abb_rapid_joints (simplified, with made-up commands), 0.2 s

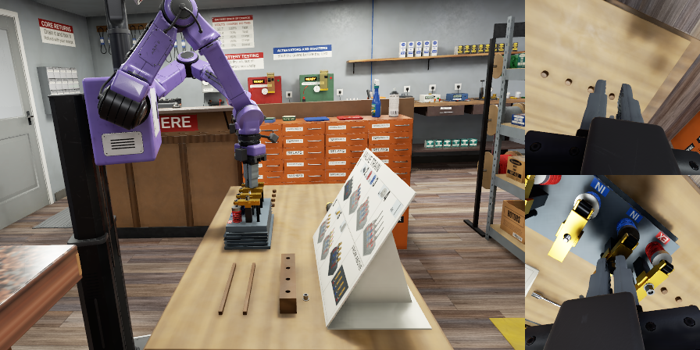R joints 151 -10 10 123 17 -31 162, 407 -169 163, -1 0 -100, -52 85 1, 9. L joints 130 43 43 119 -51 -74 -104, 434 184 196, 0 0 -100, 7 100 0, 17. Torso joints 826. Base. Camera 231 -1293 474, 18 95 -25, 98 -20 -5
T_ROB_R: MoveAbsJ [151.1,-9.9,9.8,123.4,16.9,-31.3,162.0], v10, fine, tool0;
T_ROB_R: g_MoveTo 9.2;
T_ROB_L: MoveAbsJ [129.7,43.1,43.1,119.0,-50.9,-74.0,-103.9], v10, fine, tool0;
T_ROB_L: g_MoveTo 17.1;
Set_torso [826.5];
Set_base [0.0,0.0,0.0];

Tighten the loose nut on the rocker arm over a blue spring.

T_ROB_R: MoveAbsJ [151.3,-10.2,9.9,123.6,17.0,-30.8,162.1], v10, fine, tool0;
T_ROB_R: g_MoveTo 0.2;
